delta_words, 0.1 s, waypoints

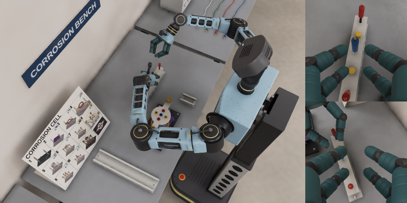R 48 1259 1031, -56 64 -53, -68 0 73, 22, tips 19 -19 131, 19 19 131, -19 19 131, -19 -19 131. L 24 1331 919, 22 74 64, 95 -1 -31, 22, tips 19 19 131, 19 -19 131, -19 -19 131, -19 19 131. Base. Camera 2329, 2 87 50, 100 -3 0

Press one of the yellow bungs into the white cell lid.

R right 0 tipaway 0 close 1t500500500i500500500m500499499r500500500 L left 1 down 14 away 4 tipaway 2 ccw 1 close 1t500500500i500500500m500500500r500500500 B501499500
